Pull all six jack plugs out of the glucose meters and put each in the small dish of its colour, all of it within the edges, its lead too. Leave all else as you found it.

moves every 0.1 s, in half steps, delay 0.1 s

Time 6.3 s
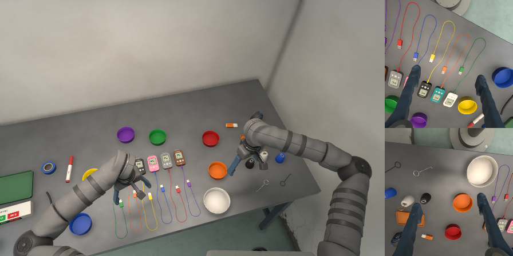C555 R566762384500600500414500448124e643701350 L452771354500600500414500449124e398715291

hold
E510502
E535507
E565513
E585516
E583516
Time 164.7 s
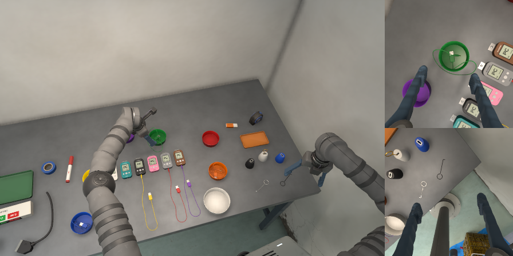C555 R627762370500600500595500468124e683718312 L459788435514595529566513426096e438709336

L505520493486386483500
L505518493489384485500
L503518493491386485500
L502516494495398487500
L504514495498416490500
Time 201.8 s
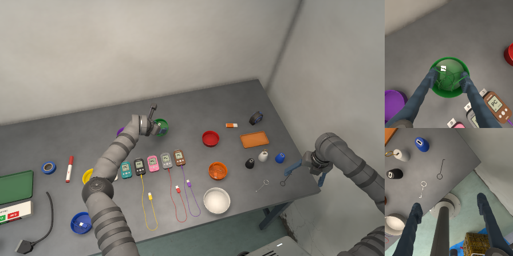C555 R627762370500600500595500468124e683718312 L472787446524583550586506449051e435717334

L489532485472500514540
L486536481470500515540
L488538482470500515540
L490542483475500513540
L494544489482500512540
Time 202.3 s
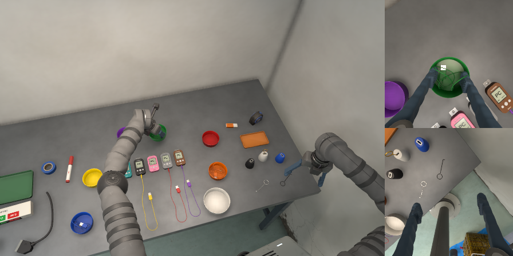C555 R627762370500600500595500468124e682718312 L469795443516593532585503448051e448717341

L495542491491500507540
L497534497496500505540
L498524499499500502540
L499516502500500500540
L500510500500500500540
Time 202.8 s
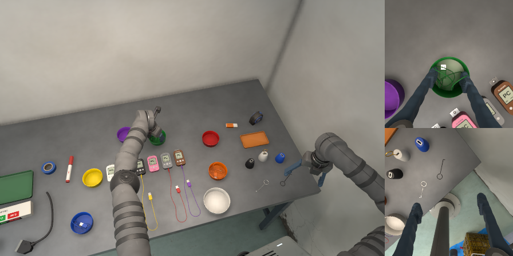C555 R627762370500600500595500468124e683718312 L469802442513595528585504447051e455721342

L500504500500500500540
L500500500500500500540
L500500500500500500540
L500500500500500500540
L500500500500500500540
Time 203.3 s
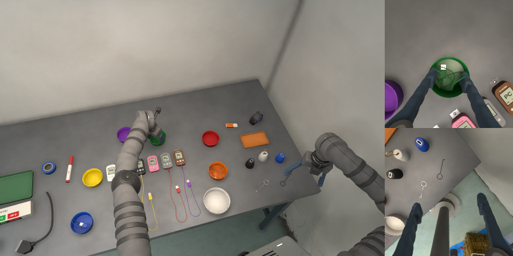C555 R627762370500600500595500468124e683718312 L469802442513595528585504447051e455721342

L500500500500500500540
L500500500500500500540
L500500500500500500540
L500500500500500500540
L500500500500500500540
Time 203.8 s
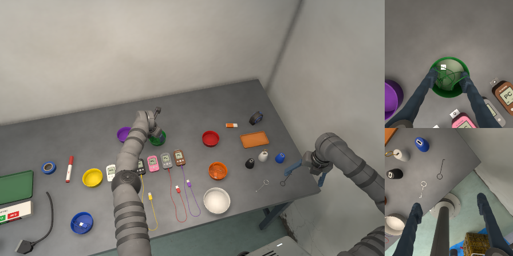C555 R627762370500600500595500468124e683718312 L469802442513595527585504447051e455721342

L500500500500500500540
L500500500500500500540
L500500500500500500540
L500500500500500500540
L500500500500500500540
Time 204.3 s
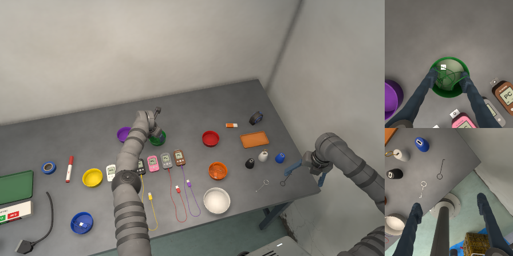C555 R627762370500600500595500468124e683718312 L469802442513595527585504447051e455721342

L500500500500500500540
L500500500500500500490
L500500500500500500490
L500500500500500500490
hold
L500500500500500500490
L500500500500500500490
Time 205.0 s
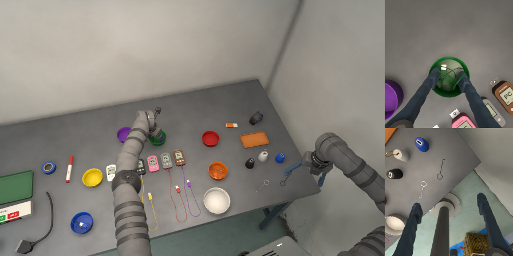C555 R627762370500600500595500468124e683718312 L469802442513595527585504447040e455721342

L500500500500500500490
L500500500500500500490
hold
hold
hold
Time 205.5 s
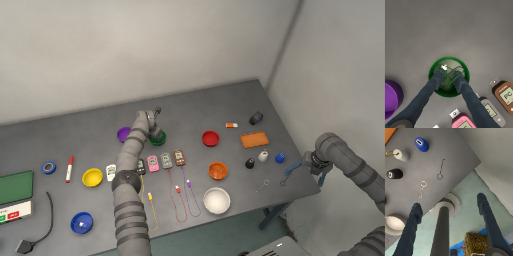C555 R627762370500600500595500468124e683718312 L469802442513595527585504447021e455721342

hold
hold
hold
hold
hold
hold
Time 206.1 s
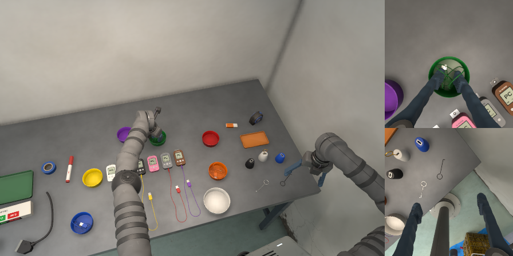C555 R627762370500600500595500468124e683718312 L469802442513595527585504447021e455721342

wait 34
L500496500
L499490497
L499480497
L498474495
L498470495
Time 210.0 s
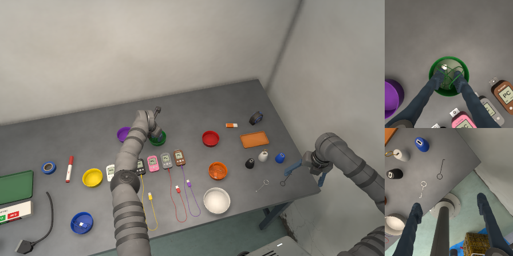C555 R627762370500600500595500468124e683718312 L469800441513595527585504447021e453719342

L496466494
L496462494
L499460497503500497540
L508460512522500490540
L518462525538500482540
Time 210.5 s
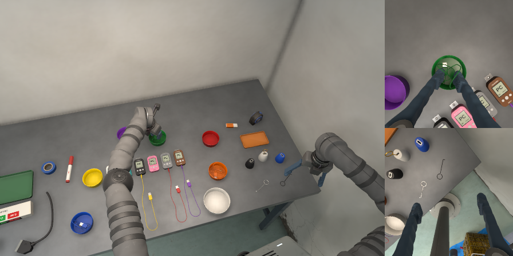C555 R627762370500600500595500468124e683718312 L468792441513595529585504447021e446714340

L522464531546500478540e410502455
L522466529542500479540
L516476520528500486540
L508488508515500491540
L501496503506500496540
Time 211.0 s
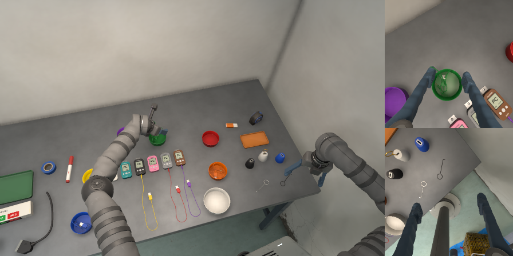C555 R627762370500600500595500468124e683718312 L472786446524582552586507449061e433715333

L500500500501500498540
L500500500500500500540
L500500500500500500523
hold
hold
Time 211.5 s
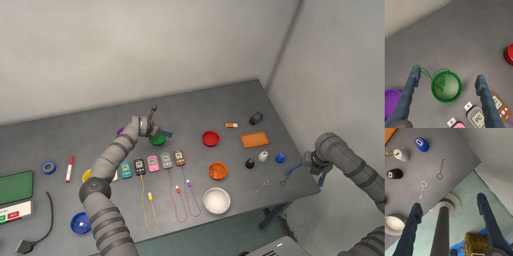C555 R627762370500600500595500468124e683718312 L472786446525581553586507449124e433715333

hold
hold
hold
hold
hold
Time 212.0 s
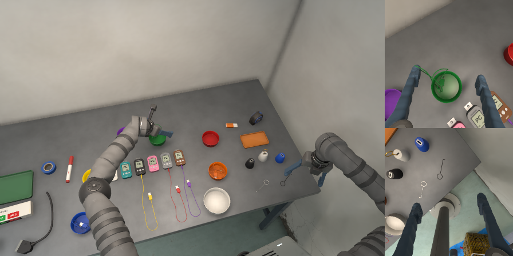C555 R627762370500600500595500468124e683718312 L472786446525581553586507449124e432715333

hold
hold
hold
hold
hold
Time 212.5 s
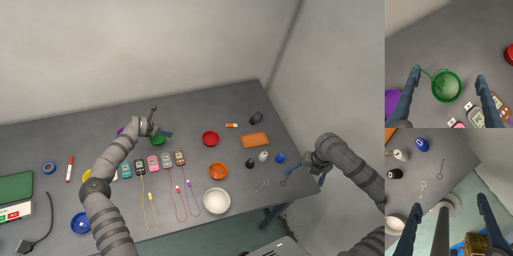C555 R627762370500600500595500468124e683718312 L472786446525581553586507449124e432715333

hold
hold
hold
L502504496495500502460
L501510492491500505460
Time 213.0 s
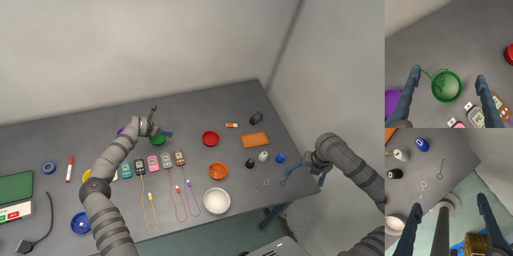C555 R627762370500600500595500468124e683718312 L472786446525581553586507449124e433715333

L504516486485500509460
L503522482479500513460
L505526478474500515460
L504530476471498516460
L503526477475498513460
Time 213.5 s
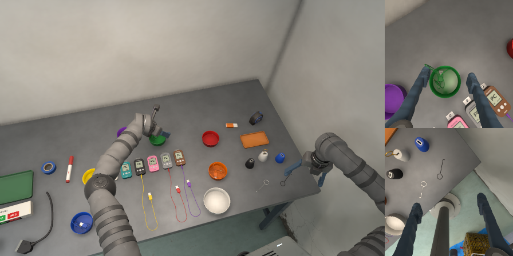C555 R627762370500600500595500468124e683718312 L473790442518589542585507448080e440713337

L503522482480498511460
L500522489485500509467
L500530496491500507500
L496540498491500507500
L497546501491500505500
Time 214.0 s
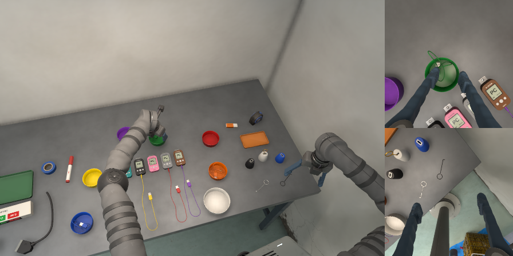C555 R627762370500600500595500468124e683718312 L473796440512594531585506448035e448715341

L497542503491500505500
L497536501
L497520501497500503500
hold
L499494497
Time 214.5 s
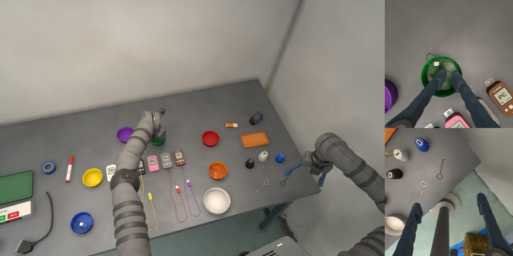C555 R627762370500600500595500468124e683718312 L472803440509596526585506448012e455720343

L497482497
L495466491
L496454489
L496448485
L495446487
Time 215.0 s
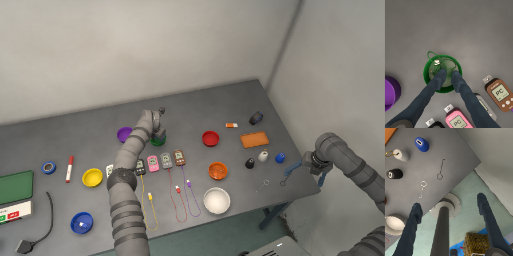C555 R627762370500600500595500468124e683718312 L472797439509596526585507448012e450714341

L497456488
L498466490
L498480495
hold
hold
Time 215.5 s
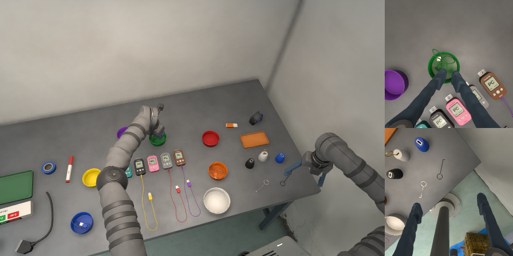C555 R627762370500600500595500468124e683718312 L471790436509596526585506448012e446709340

hold
L493504517511478485540
L482508536522456468540
L472514555531434448540
L468514565534426436540
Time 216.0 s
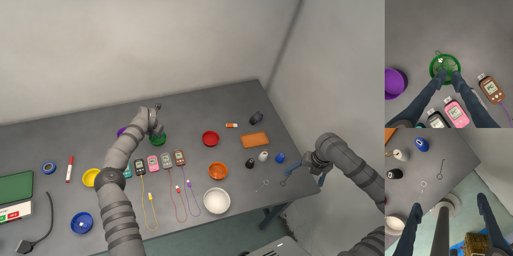C555 R627762370500600500595500468124e683718312 L469790440514593534592500461028e440713337

L469512563531430433540
L471510553526442439540
L479506534517464460540
L488504517511482479528
L498500506505494493500
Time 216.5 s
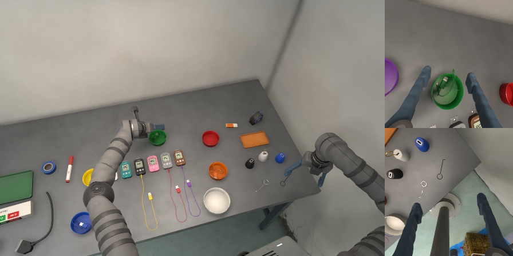C555 R627762370500600500595500468124e683718312 L464792450528577558594467497092e433724332

hold
hold
hold
hold
hold
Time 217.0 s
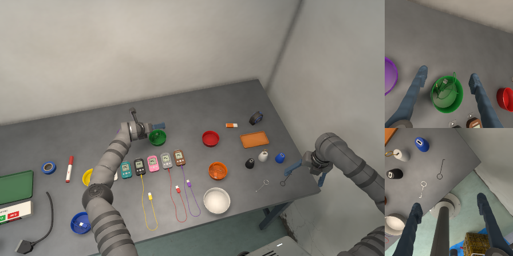C555 R627762370500600500595500468124e683718312 L464793451529575560593464499096e432725331

L505496498507518514460
L511492496513532525460
L511492496513532525460
L507496499508522517500
L512508507510528522460
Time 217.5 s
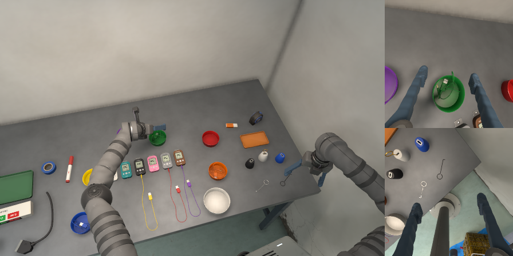C555 R627762370500600500595500468124e683718312 L465791450529574560596475485089e432724331

L523518517514540532468
L527530524513536530500
L522532529508520517460
L511526520504506506460
L506514511502500501473
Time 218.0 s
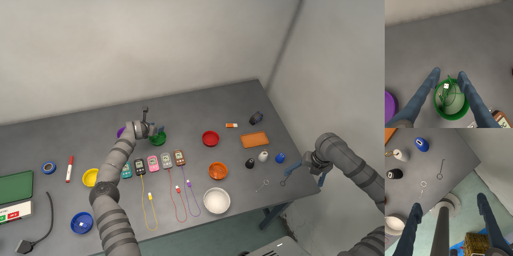C555 R627762370500600500595500468124e683718312 L469795454529575560593493463027e438727334

hold
L501498498500500500500
L500494480492500503500
L499490461486500507500
L498498434476500511500
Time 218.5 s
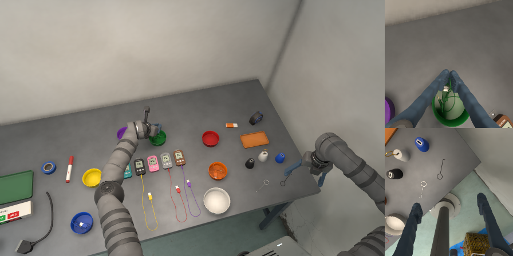C555 R627762370500600500595500468124e683718312 L470797454529576559593494463000e439726335

L497514416470500515500
L497532425473500512500
L499542447481500509518
L498538473
hold
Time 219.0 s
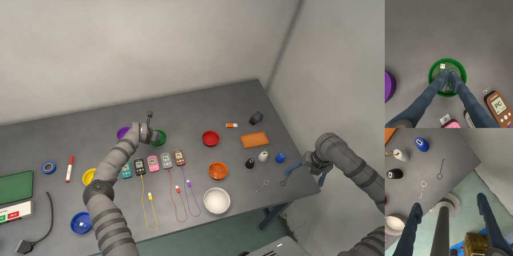C555 R627762370500600500595500468124e683718312 L469801440522586546593496464000e434722333

L500506496497500501500
hold
L500500500
L500498500
L499492497
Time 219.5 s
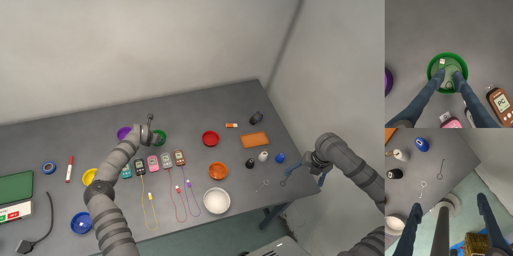C555 R627762370500600500595500468124e683718312 L469803439521587544593496464018e434722333

L498482495
L495470491
L494458489
L493452486
L494450484497500503540
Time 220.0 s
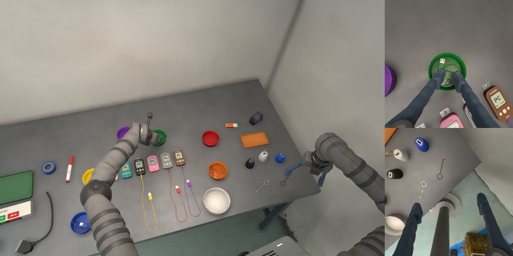C555 R627762370500600500595500468124e683718312 L469798438521587544593496464018e432719332

L496446485486498518540
L495444487475496533540
L497454492478496532540
L498474495487496520540
L497492497494498508540
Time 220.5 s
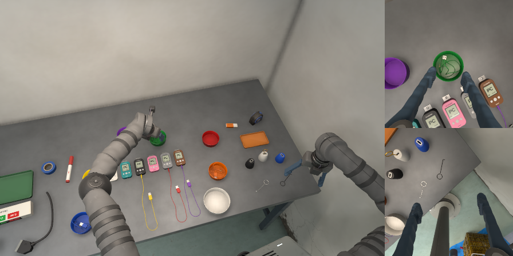C555 R627762370500600500595500468124e682718312 L468787435507593535594506466058e436707335

L498500499498498504540
L499500502499500502534
L500500500
hold
hold
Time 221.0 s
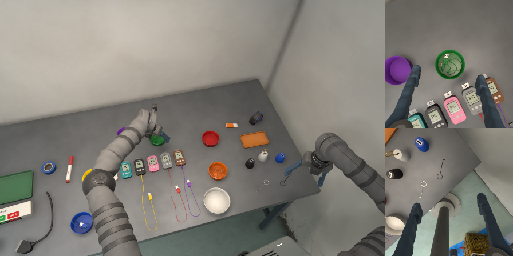C555 R627762370500600500595500468124e683718312 L467786435505594534594508466124e437706336

hold
L491496470493490497460
L483494438485478494460
L472492397477462492460e443462460
L466496370472454490460e434460452
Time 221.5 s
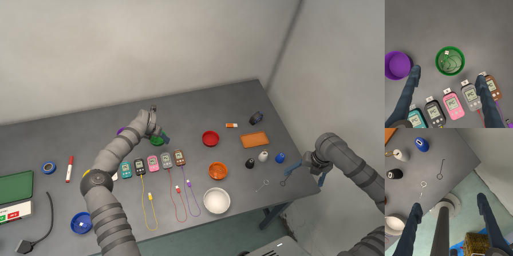C555 R627762370500600500595500468124e683718312 L465786429504595530596504473108e432703332

L463500353469448491460
L461510348468446493460
L463532352467446497460
L466550361468450499477
L472558388474460500500
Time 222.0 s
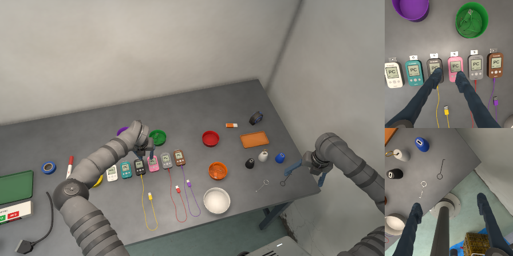C555 R627762370500600500595500468124e683718311 L458788399501599511599498511017e418699321

L479550417480472500500
L489532454488484502500
L496516479
hold
hold
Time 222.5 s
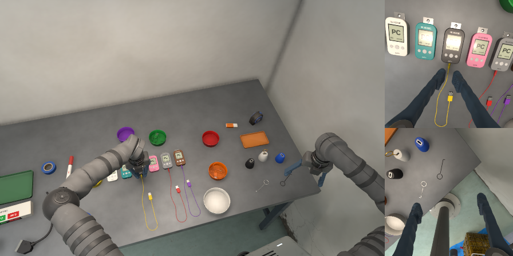C555 R627762370500600500595500468124e683718312 L454796385500600500596500527016e415701318

L500500500
hold
L500514500
L500538500
L500554500
L500554500
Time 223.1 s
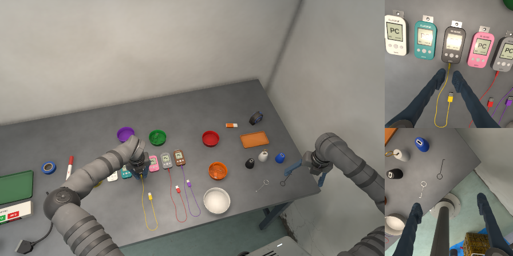C555 R627762370500600500595500468124e683718312 L454799385500600500596501527016e415704319

L500544500
L500530500
L500518500501500498484
hold
L498504499
